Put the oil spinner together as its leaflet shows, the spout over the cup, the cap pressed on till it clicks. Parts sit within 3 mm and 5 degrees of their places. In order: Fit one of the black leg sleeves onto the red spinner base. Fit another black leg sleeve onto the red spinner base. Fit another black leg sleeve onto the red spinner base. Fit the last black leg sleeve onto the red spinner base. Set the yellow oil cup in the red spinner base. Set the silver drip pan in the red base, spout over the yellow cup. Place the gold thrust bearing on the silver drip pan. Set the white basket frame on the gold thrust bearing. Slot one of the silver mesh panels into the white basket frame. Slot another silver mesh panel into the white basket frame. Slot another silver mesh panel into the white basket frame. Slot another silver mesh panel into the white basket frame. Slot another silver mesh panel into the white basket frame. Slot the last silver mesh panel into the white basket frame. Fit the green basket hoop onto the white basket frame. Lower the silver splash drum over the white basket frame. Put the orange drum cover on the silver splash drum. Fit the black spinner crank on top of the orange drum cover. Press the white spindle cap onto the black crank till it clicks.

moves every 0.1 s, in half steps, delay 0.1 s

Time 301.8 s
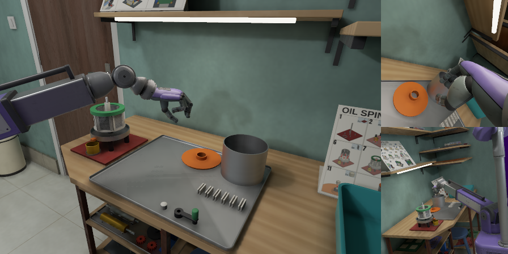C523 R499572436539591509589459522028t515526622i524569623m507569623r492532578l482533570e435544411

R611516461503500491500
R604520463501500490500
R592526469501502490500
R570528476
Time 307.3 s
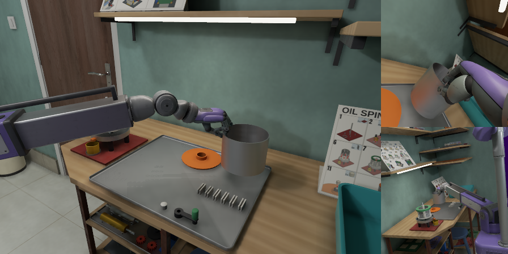C523 R525580428547588511586452520000t520544620i522559622m505555619r492532578l482533570e455553405

R411442534499504497500
R399444540501504498500
R394450543500504500500
R393452545500504500500
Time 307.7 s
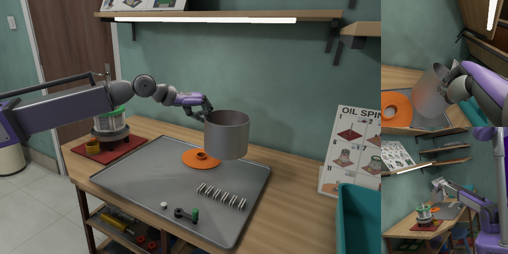C523 R507569435547588510586452517000t520544620i522559621m505555619r492532578l482533570e437544412

R393454545500504500500
R394454543500504500500
R394452543500504500500
R395452543498504499500
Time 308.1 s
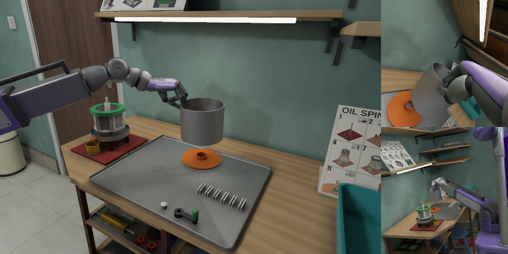C523 R484560445547588508587452514000t520545620i522559622m505555619r492532578l482533570e418538420

R394452543497506501500
R394452543
R394452543500504500500
R393450545500504500500
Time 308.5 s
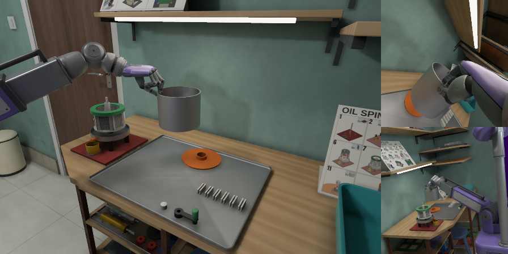C523 R466552452547588506587453512000t520545620i522559621m505555619r492532578l482533570e400530428

R393452545500504500500
R395452543499504502500
R395454543499504502500
R394454543500504500500
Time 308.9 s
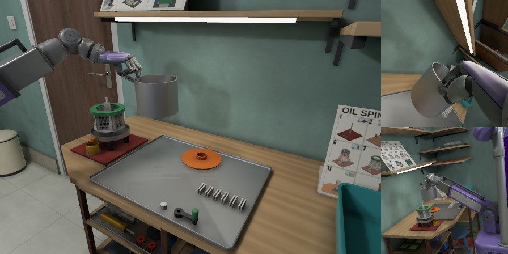C523 R442542462546589505588454509000t520545620i522559621m505555619r492532578l482533570e382523436

R391456544500504500500
R392458542500504500500
R394460543499504502500
R392464542499504502500
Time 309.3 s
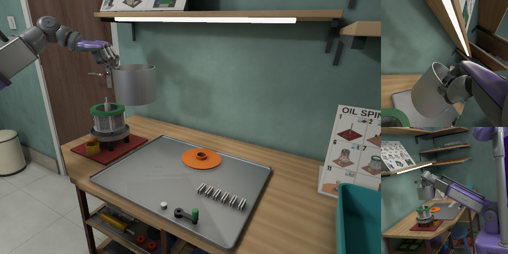C523 R421534471545589503589455506000t520545620i522559621m505555619r492532578l482533570e365516444

R394468541497504501500
R402478537
R411488534500502500500
R429504526500502500500
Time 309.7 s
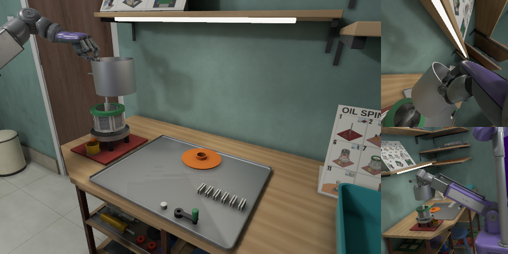C523 R404531477545589502589455505000t520545620i522559621m505555619r492532578l482533570e349512451

R448520520
R469534510
R483542505500502500500
R496542501
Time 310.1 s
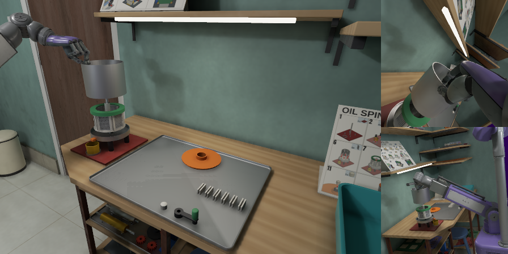C523 R396537480545589502589455504000t520545620i522559621m505555619r492532578l482533570e342518454

R498540499500500500500
R501530498
R501520498
R501508498
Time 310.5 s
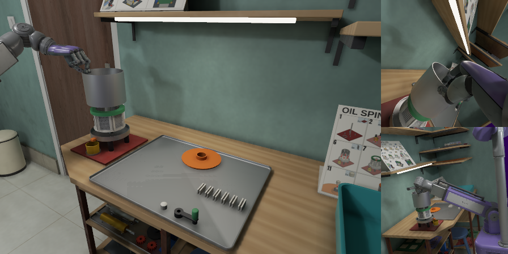C523 R396545480544590502589455504000t520545620i522559621m505554619r492532578l482533570e342523454

hold
hold
hold
hold
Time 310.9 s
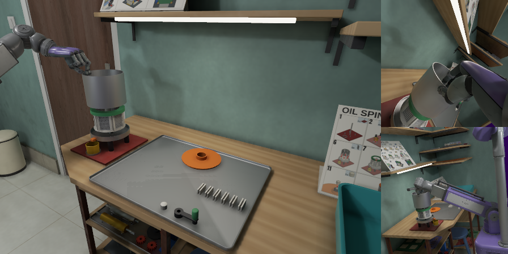C523 R396545480544590502590456504000t520545620i522559621m505555619r492532578l482533570e342524454

R501498496
R502498494
hold
R501496496
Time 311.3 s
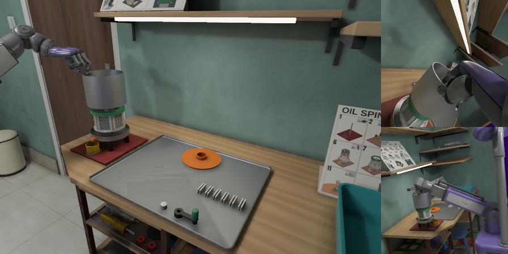C523 R397545480544590502590456504000t520545620i522559621m505555619r492532578l482533570e342524453

hold
hold
R501500498498500499500
R501506498
R500518500
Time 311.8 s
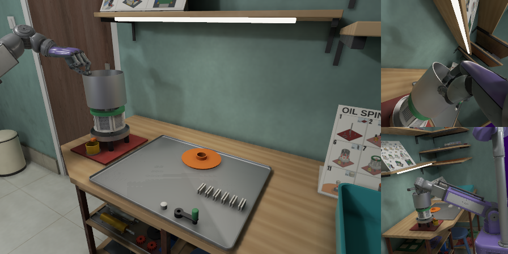C523 R397546480544590501590456504000t520545620i522559621m505555619r492532578l482533570e343524454

R500530500500500500500
R501540498
R501546498
R499550497
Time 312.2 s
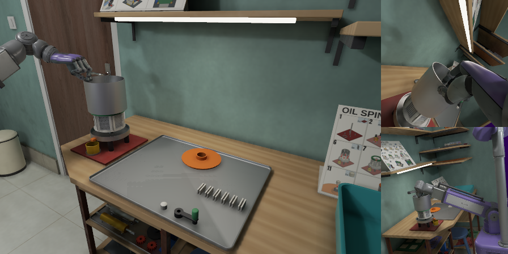C523 R397553480544590501590456504000t520545620i522559621m505555619r492532578l482533570e343531453

R499550497
R499548496
R501548496
R501546496
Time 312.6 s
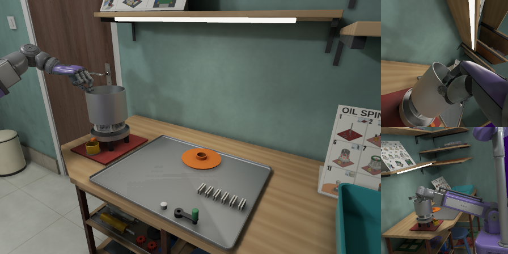C523 R397565480544590501590456504000t520545620i522559621m505555619r492532578l482533570e342540452

R501544498
R499530497
R499518497
R499506497
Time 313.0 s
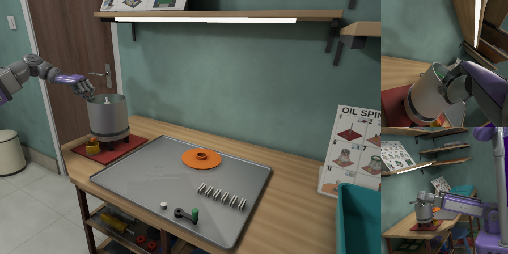C523 R396571480544590501590456504000t520545620i522559621m505555619r492532578l482533570e342546452

hold
hold
hold
R501498498500500500500
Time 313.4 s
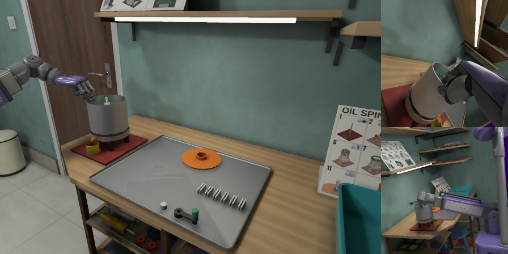C523 R396571480543590501590457504000t520545620i522559621m505555619r492532578l482533570e342546452

R501502498
R501506498
R501508498
R501508498
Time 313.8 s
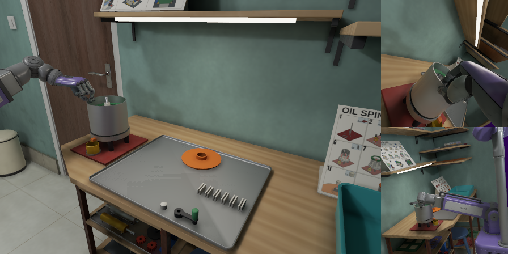C523 R396573480543590501590457504000t520545620i522559621m505555619r492532578l482533570e342547452

R501508498500500500500
R501508498
R501508498
R499508497
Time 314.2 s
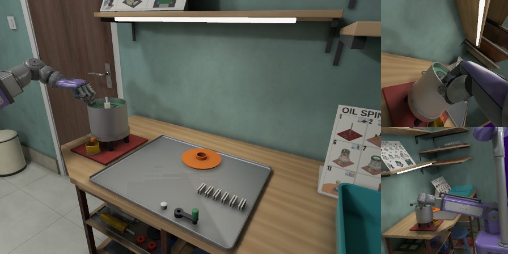C523 R397576480542591501590458504000t520545620i522559621m505555619r492532578l482533570e342549452

R499508497
hold
R501500498
hold
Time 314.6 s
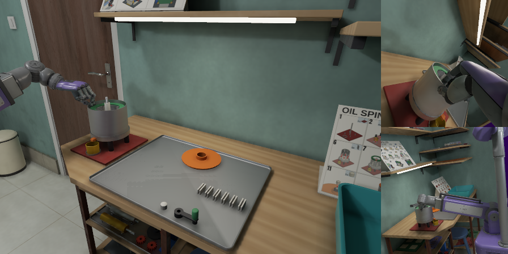C523 R396577480542591501590458504000t520545620i522559621m505555619r492532578l482533570e342550452

hold
Rt496494499i500507500m501508499
Rt495481500i499507501
Rt495480500i499508500m501508499
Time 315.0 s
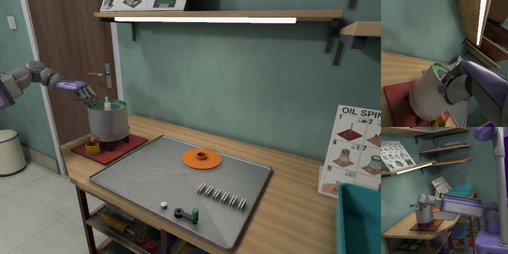C523 R396577480543590501590457504014t516534620i521564622m506561618r492532578l482533570e342550452

R501500498500500500500t497482501i499507501m500509502
Rt498496502i500502501m499504504
Rt498503502i500496500m498500503
Ri500496500m498498502
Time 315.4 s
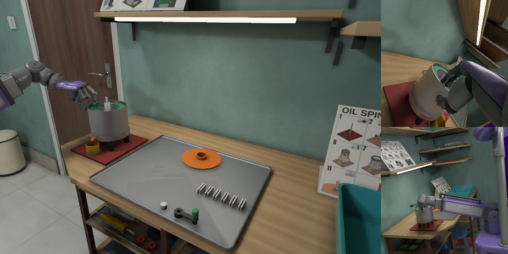C523 R396577480543590501590457504026t514525621i521567623m505566621r492532578l482533570e342550452

Rm499499501
Rt500502500
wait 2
R501496498
R501490498
R501476498
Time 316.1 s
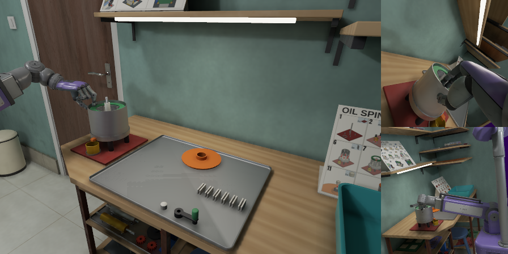C523 R396577480543590501590457504021t513529622i521565623m504565622r492532578l482533570e342549452

R501464498
R501462498
R501468496
R501482496
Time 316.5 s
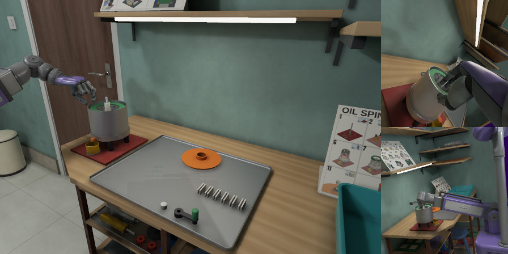C523 R396570480543590501590457504021t513529622i521565623m504565622r492532578l482533570e342544452

R501492498
hold
R501498498
hold
R503494497t502496500i503505500m502505500
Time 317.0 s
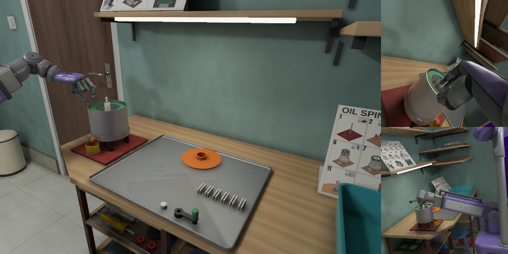C523 R396569480543590501590457504021t513529622i521565623m504565622r492532578l482533570e342543452

R506486496t502492500i503508500m502508500
R521474488499498502500t501490500i502511500m502510500
R540464476500494506500t500489500i500511500m501511500
R568462465499490508500t500490500i500509500m500509500
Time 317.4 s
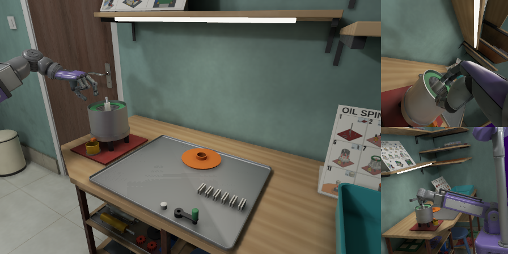C523 R400565478541591501591459506043t515519622i524577623m506577623r492532578l482533570e346539450

R588470455500488511500
R604484452500486511500
R613496451500484513500i500501500
R619506453498484512500
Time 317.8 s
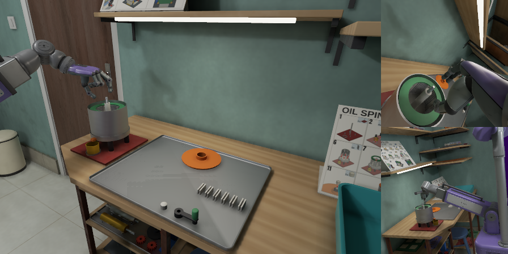C523 R422561469532595504593468516055t515512622i524582623m506582623r492532578l482533570e364533441

R619514457498484512500
R619524464498484512500
R618530468498486512500
R617538469499486510500
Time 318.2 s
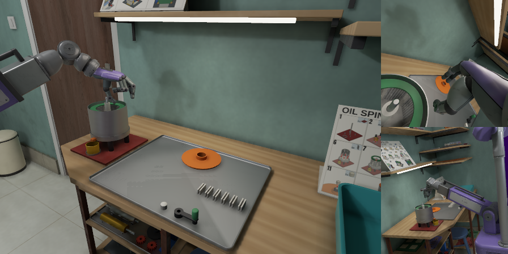C523 R442566463524597505594476525055t515512622i524582623m506582623r492532578l482533570e388533433

R616542473499486510500
R615548475498486512500
R612548478496486511500
R612552478497486509500
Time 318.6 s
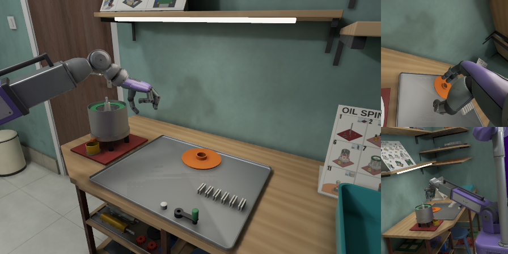C523 R464574458515599505592484535055t515512622i524582623m506582623r492532578l482533570e412537429

R611554480497486509500
R611556480497486509500
R611556480497486509500
R609556481495486509500
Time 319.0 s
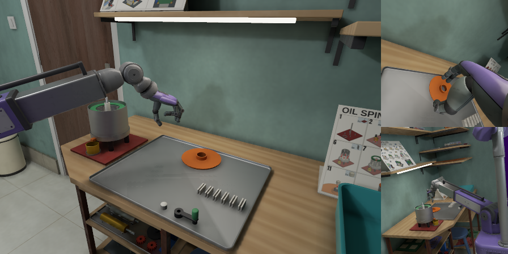C523 R488586453507600504589492545055t515512622i524582623m506582623r492532578l482533570e437543425

R606558482495486509500
R599560484495488507500
R588558487498490506500
R570556489498492506500
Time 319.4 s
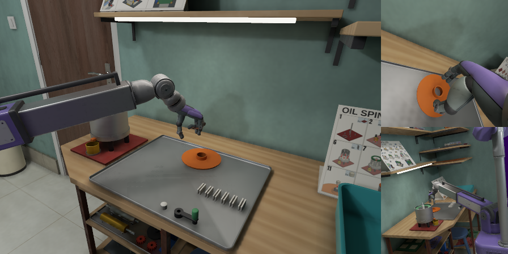C523 R507598451501600501585498553055t515512622i524582623m506582623r492532578l482533570e460551423

R550552490499494504500
R530542494497496501500
R514528496
R505514498
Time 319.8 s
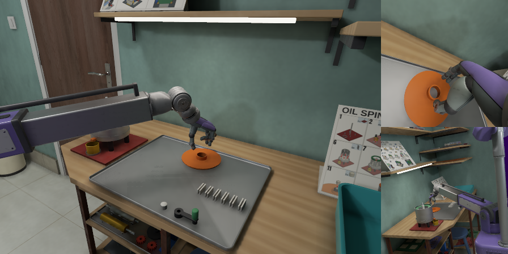C523 R513606449500600500584500555055t515512622i524582623m506582623r492532578l482533570e468558422

R500504500
hold
R498498499
hold
hold
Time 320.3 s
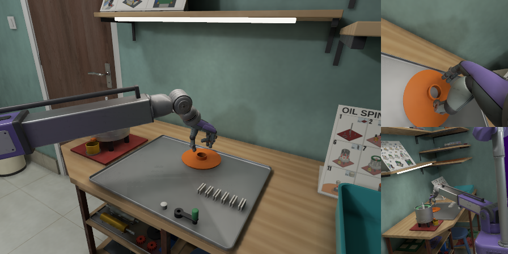C523 R513607449500600500584500555055t515512622i524582623m506582623r492532578l482533570e469559422

hold
R497496501
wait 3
R498504499
R497512501502498501500
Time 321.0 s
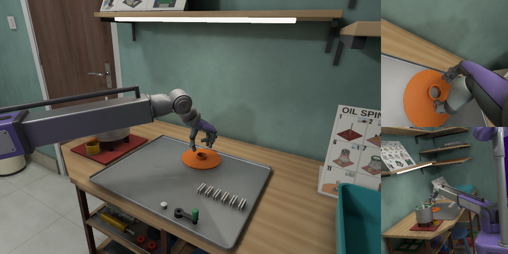C523 R513606450500600500584500555055t515512622i524582623m506582623r492532578l482533570e468559422

R499524502
R500530500
R500532500
R498528499
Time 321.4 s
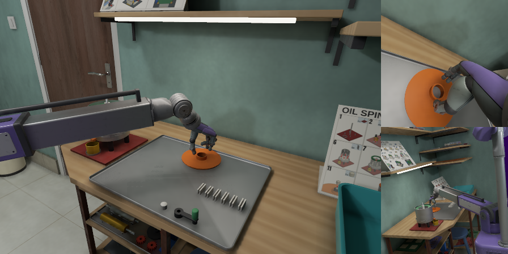C523 R513612450500600500583500555055t515512622i524582623m506582623r492532578l482533570e469564422

R498518499
R498510499
hold
hold
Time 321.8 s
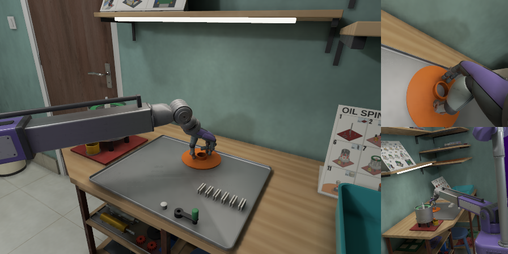C523 R513615450500600500583500555055t515512622i524582623m506582623r492532578l482533570e469567422

hold
Rt500501500i500497500m500499500
Rt500504500i500494500m500496500
Rt500504500i500494500
Rt500504500i500495500m500495500
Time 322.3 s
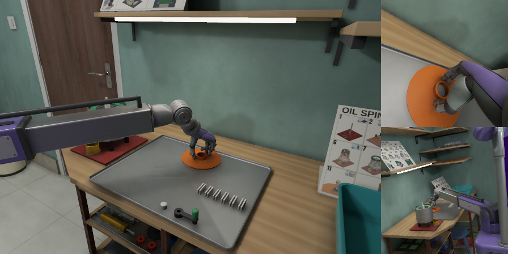C523 R513615450500600500583500555047t515516622i524576623m506579623r492532578l482533570e469567422

Ri500495500m500496500
Rt500502500m500496500
Rt500502500i500496500m500496500
Rt500503500i500496500m500496500
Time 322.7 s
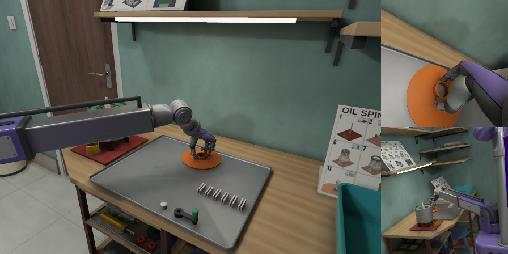C523 R513615450500600500583500555040t515517622i524572623m506573623r492532578l482533570e469567422

Rt500499500i500501500m500496500
Rt500504499i500499500m500499500
Rt501514497i499494499m500496498r500499497l501499498
Rt502522494i499489498m500492497r500499496l501499496
Rt502523494i499489498m500489497r500499496l502499496
R498494499t502523494i499488498m500488497r500499496l502500496
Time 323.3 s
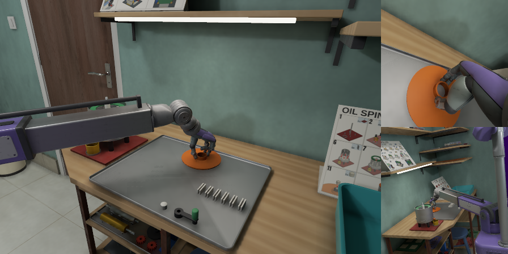C523 R513615450500600500583500555037t515520621i524571623m506572622r492531574l483531566e469567422

R498486499r500499496l502500496
R498474499r500499496l501499496
R498462499r500499496l500499496
R498462499r500499496l500499496
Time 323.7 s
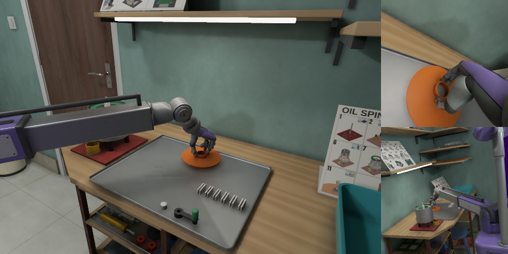C523 R513611450500600500583500555037t515520622i524571623m507572623r492529570l483530560e469563422

R498470499r500499496
R499484497r500499496l500500498
Rr500500496
hold
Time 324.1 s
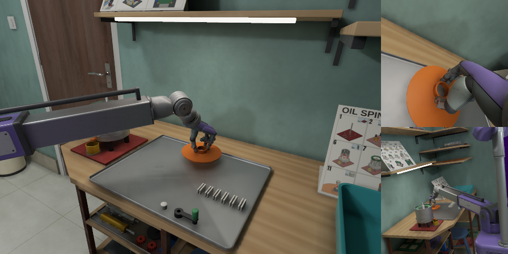C523 R513608450500600500583500555037t515520622i524571623m507572623r492529565l483530557e469560422

R498496499
Rr500500497l501501500
R497492501
R494484500
R484468503500498500500
R468450506500496500500
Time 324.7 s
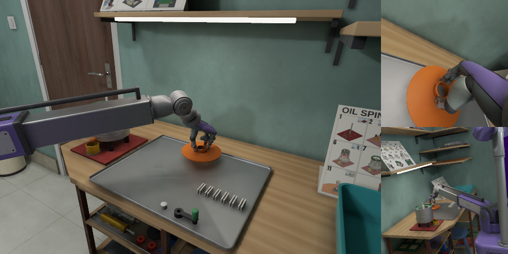C523 R512606450500600500583500556037t515520622i524571623m507572623r492529564l483531556e468558422

R448438514500494500500
R428432519500492500500
R414432522500492500500
R404432525500490500500
